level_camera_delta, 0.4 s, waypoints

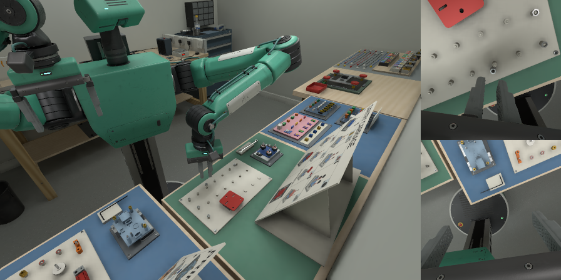R -330 216 417, 0 100 0, -85 0 -52, 110. L -41 499 514, -1 100 0, -99 -1 -17, 17. Camera 556, -3 58 82, 100 5 0

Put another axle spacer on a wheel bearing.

R501500501500500500500 L495515496499507500500
